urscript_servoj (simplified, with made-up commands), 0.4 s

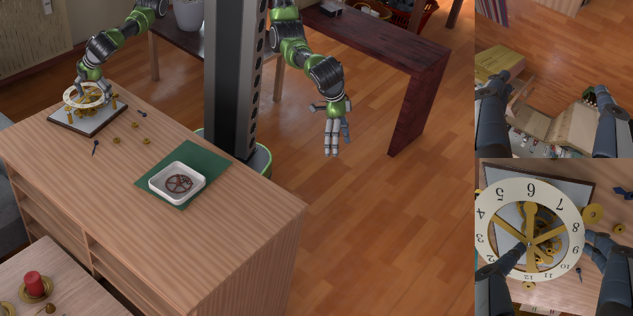R joints -5 9 86 -39 -90 -100, 534 -247 893, -2 1 -100, -22 97 1, 85, tips 0 -50 145, 12 52 147, -12 51 146. L joints 41 35 74 -29 -110 -44, 532 685 1057, 33 34 -88, -94 6 -33, 126, tips 0 75 145, 12 -74 147, -12 -74 147. Torso joints 746. Base. Camera 1761 930 2073, -67 -32 -67, -46 89 4
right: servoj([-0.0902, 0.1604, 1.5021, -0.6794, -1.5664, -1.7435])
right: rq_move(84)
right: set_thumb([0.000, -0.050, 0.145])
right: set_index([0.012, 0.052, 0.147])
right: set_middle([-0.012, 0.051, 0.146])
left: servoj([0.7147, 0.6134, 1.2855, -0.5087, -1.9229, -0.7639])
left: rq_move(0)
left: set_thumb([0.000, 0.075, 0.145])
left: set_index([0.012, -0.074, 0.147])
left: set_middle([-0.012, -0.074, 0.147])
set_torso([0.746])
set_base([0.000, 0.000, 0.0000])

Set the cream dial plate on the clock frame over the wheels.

right: servoj([-0.0921, 0.1624, 1.4688, -0.6820, -1.5430, -1.7217])
right: rq_move(114)
right: set_thumb([0.000, -0.035, 0.144])
right: set_index([0.012, 0.038, 0.147])
right: set_middle([-0.012, 0.037, 0.146])
set_base([0.000, 0.000, -0.0002])
